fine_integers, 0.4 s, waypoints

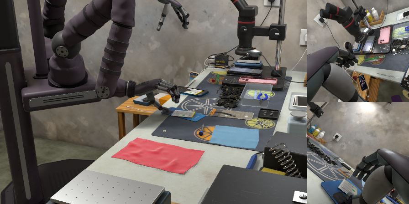R 395 -471 42, 66 -31 -68, 62 -29 73, 40, tips 15 11 139, 21 66 141, 4 66 140, -12 67 136, -27 69 121. L 554 -111 265, 0 0 -100, -100 0 0, 114, tips 15 24 137, 21 -109 141, 4 -109 141, -13 -110 136, -28 -111 118. Camera -153 -1778 564, 32 88 -34, 94 -35 -3
39467,-47089,4197,20151,12836,5579,3992,1530,1090,13900,2116,6604,14078,393,6559,14020,-1213,6651,13571,-2733,6940,12098,55391,-11077,26526,-22206,22220,39,11420,1504,2437,13742,2105,-10923,14063,403,-10931,14050,-1255,-10998,13595,-2806,-11108,11815

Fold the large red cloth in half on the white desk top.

28824,-58994,6968,22206,17053,3382,3408,1529,1664,13978,2114,6594,14085,395,6574,14027,-1212,6700,13568,-2732,7003,12099,55349,-11070,26573,-22203,22217,3,11420,1504,2437,13742,2106,-10923,14063,403,-10931,14050,-1255,-10998,13595,-2806,-11108,11815
